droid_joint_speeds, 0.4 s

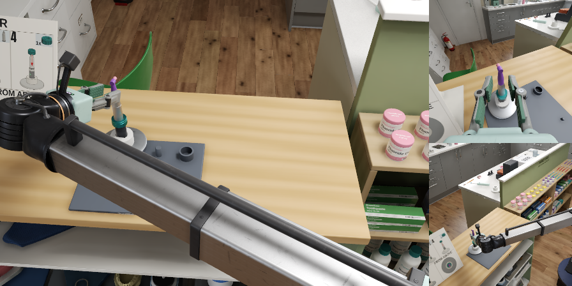R joints 27 92 237 237 -68 -88 -92, 801 -612 183, -37 -85 -37, -92 40 -1, 32. Torso joints 608. Camera 537 109 762, 4 -72 -70, -100 -7 2

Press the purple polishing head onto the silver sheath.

[-0.15, 0.13, 0.003, 0.003, -0.01, -0.19, -0.06, 0.67, 0.000]
